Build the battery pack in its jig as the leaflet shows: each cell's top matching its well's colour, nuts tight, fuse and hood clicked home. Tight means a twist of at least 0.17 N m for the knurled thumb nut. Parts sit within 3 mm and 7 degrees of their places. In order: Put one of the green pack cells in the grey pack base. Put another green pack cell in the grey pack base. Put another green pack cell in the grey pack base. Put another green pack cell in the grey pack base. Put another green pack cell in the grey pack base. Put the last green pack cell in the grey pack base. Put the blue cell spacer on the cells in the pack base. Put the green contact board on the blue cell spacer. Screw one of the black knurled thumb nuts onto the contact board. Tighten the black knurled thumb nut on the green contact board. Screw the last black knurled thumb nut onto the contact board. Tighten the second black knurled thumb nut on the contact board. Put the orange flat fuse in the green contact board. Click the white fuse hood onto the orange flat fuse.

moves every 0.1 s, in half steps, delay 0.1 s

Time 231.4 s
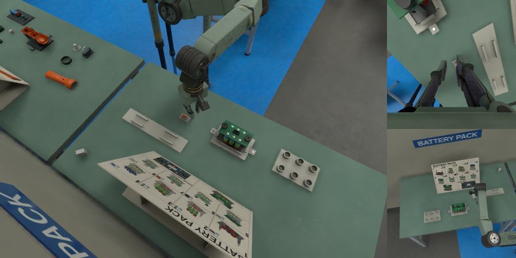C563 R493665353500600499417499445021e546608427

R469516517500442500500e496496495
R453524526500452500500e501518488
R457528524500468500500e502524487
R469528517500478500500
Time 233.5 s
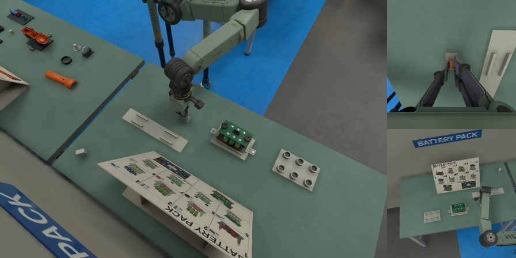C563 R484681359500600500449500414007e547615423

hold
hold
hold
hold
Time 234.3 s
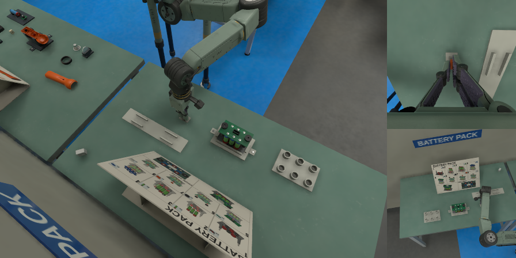C563 R484679359500600500449500414004e546614424

R549424471
R573440458
R586456453
R591468449500502500500
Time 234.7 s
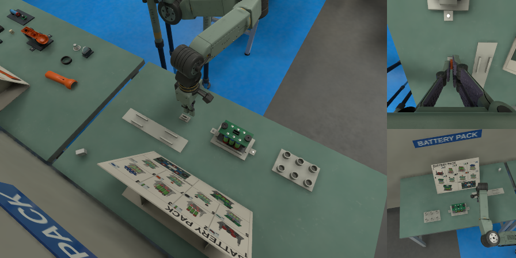C563 R493664353499600500449500414004e546609426

R595474447
R596478445
R595480447499502497500
R592482447
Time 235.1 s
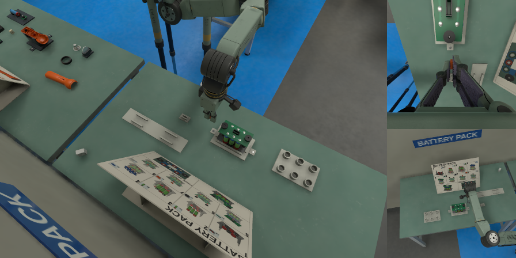C563 R512658343498600501448500415004e546610425

R587488451
R567498463
R544506475
R521508488
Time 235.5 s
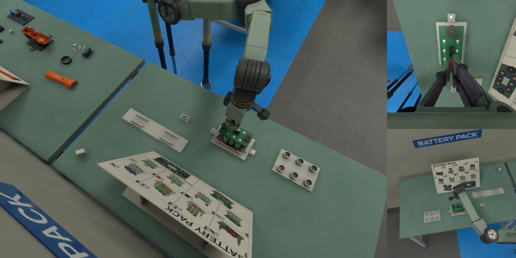C563 R529655333499600501447500415004e543611421

hold
hold
hold
hold
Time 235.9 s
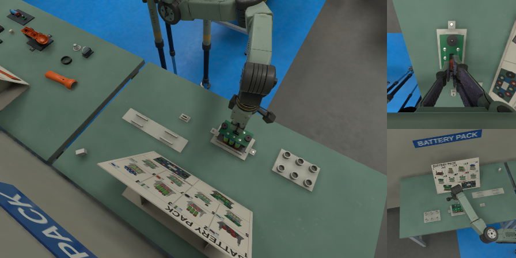C563 R532656332500600500447500415004e543611420

R500504500
R501510498
R501512498500502500500
R500512500
R500512500
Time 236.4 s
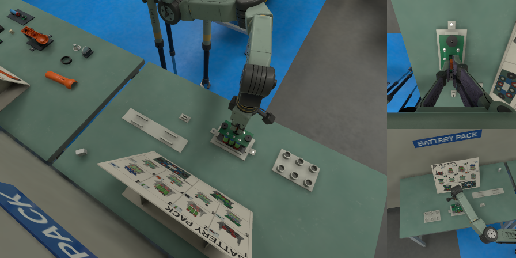C563 R532658331500600500447500415004e543612420

R500512500
R500512500
R500512500
R500514500
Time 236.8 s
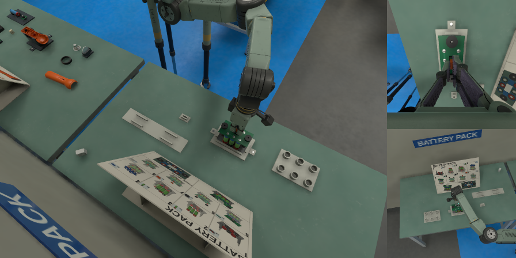C563 R532660332500600500446500416004e543613420

R500518500
R500518500
R501522498
R501524498
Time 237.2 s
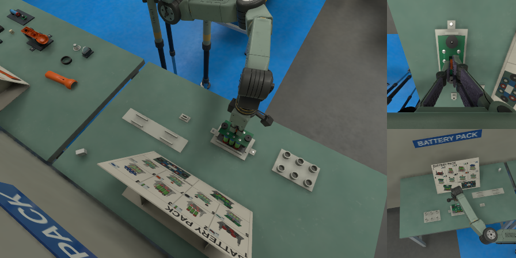C563 R532661332500600500446500416004e544613420

hold
R500516500
hold
hold
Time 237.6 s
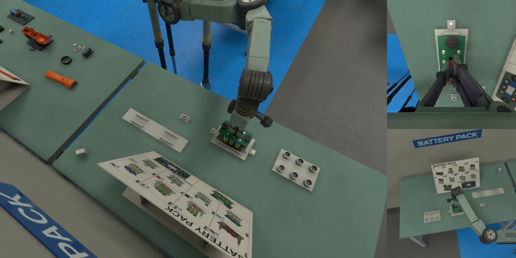C563 R532662332500600500446500416004e544614420

R501506498
R501498498
R500496500
R500496500
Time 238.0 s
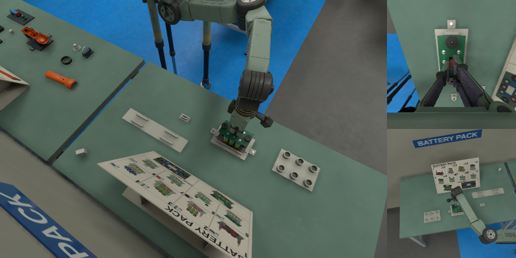C563 R532662332500600501446500416004e544614420

hold
hold
R500496500500500500510
hold
hold
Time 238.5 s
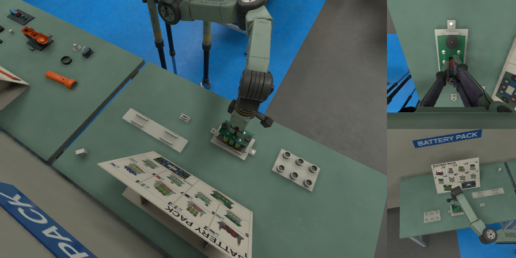C563 R532662331500600500446500416004e544614420

hold
hold
hold
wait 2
R496474499e495496497
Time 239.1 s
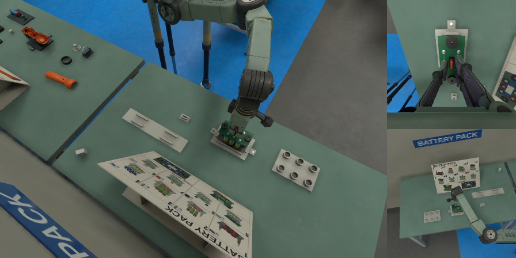C563 R532661332500600500446500416016e544614420

R486450500
R451450498
R415470497498502499532
R392490494486512493500
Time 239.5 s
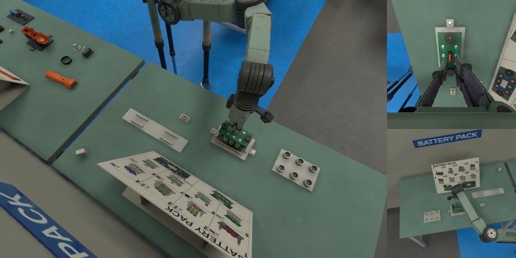C563 R528654331500600500447500416016e542611419

R389502492472522488500
R390508494471522490500
R390512494477518491500
R391514493481514492500e483500479
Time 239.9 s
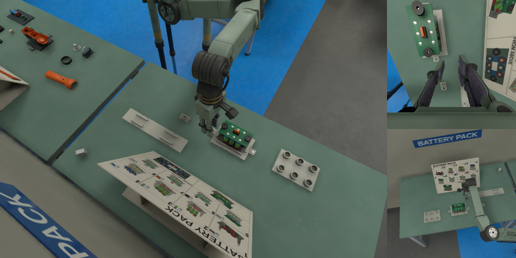C563 R506654330506599485437492423035e541608419

R390514494481514492500e481518465
R390512494481514492500e475522459
R388514493482514490500
R388512493482514490500
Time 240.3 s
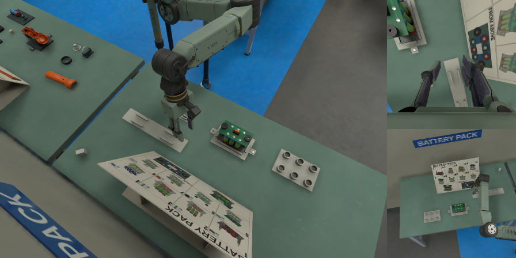C563 R483656329510595472429487431048e537610413

R390512494482512490500
R390512494482512490500e443506449
R390514494484512489500e438522442
R390514494484514489500e429516444
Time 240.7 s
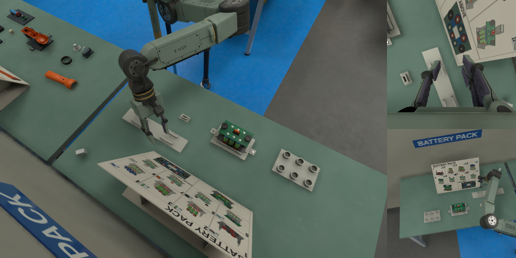C563 R460659327514590459422485439048e526608404

R392512494483512486500e421498453
R388510493482512488500
R388512493483512486500
R390512494483512486500
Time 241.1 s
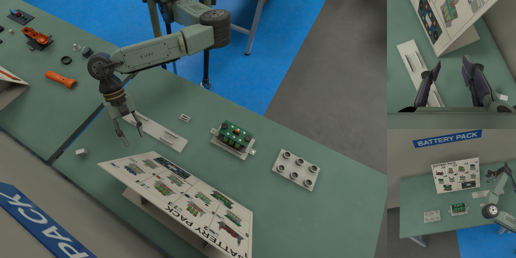C563 R438662326518583447416486448048e510610393

R389512496483512486500
R394512495480512484500
R394512495478514480500
R391512496475516476500
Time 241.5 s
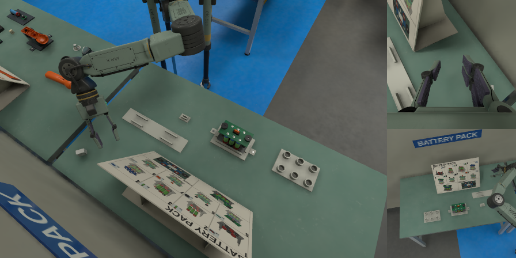C563 R415664324522574436410490457048e488609386

R394512495475516476500
R400516494483510483500
R406520496491506492500
R429522497496502495500
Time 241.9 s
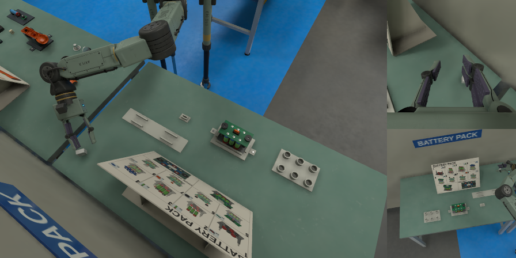C563 R393667323526559424406499466048e464612384

R455520498497502498500
R478514500498502499500
hold
hold
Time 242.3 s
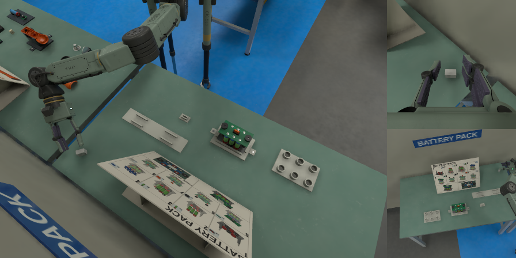C563 R382671323527556422405500467048e453617385

R506516495499504502500
R510532490
R511542491500502500500
R502540497500502500500
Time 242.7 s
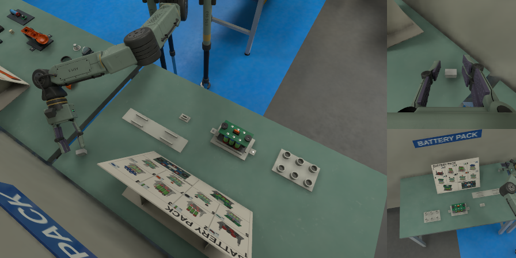C563 R383674322525556421405500469048e454618384

R500534500
R500530500
R500518500
R500506500
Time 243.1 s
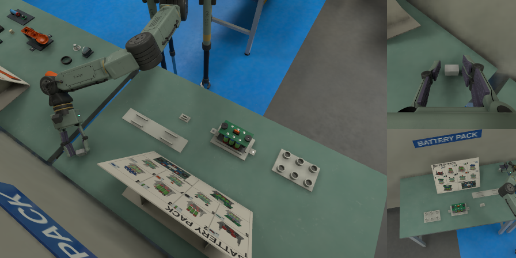C563 R384681321525556421405500470048e454622383

hold
R500500500500500500460
R500500500500500500460
R500500500500500500460
